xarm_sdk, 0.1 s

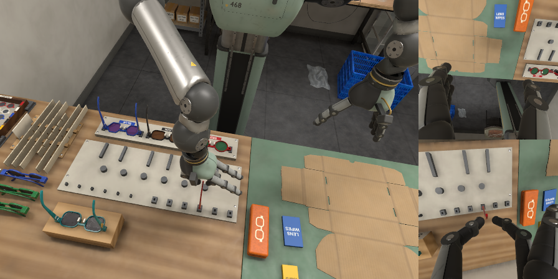R 636 -58 165, -10 15 -98, 3 99 15, 13, tips 0 -16 145, 23 101 131, 0 15 146, -23 103 129. L 487 292 326, 0 0 -100, 0 -100 0, 126, tips 0 76 145, 23 -74 147, 0 -74 147, -23 -74 147. Base. Camera 991 -34 815, -61 -4 -79, -16 98 8
right.set_servo_cartesian([635.5, -58.5, 164.6, 171.4, -5.7, 179.2])
right.set_gripper_position(87)
right.move_thumb(0.0, -16.0, 144.7)
right.move_index(23.0, 101.0, 130.7)
right.move_middle(0.0, 14.6, 146.4)
right.move_ring(-23.0, 102.8, 128.9)
left.set_servo_cartesian([486.7, 292.3, 326.0, 180.0, 0.2, 0.0])
left.set_gripper_position(850)
left.move_thumb(0.0, 75.7, 144.9)
left.move_index(23.0, -74.0, 146.6)
left.move_middle(0.0, -74.0, 146.6)
left.move_ring(-23.0, -74.0, 146.6)
base.move(0.0, 0.0, 0.0)

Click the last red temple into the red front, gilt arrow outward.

right.set_servo_cartesian([637.9, -58.7, 163.5, 171.3, -5.3, 179.1])
right.set_gripper_position(90)
right.move_thumb(0.0, -16.1, 144.1)
right.move_index(23.0, 103.2, 128.5)
right.move_middle(0.0, 14.4, 146.3)
right.move_ring(-23.0, 102.8, 128.8)
left.set_servo_cartesian([486.2, 291.3, 326.6, 180.0, 0.1, 0.0])
base.move(0.0, 0.1, 0.0)
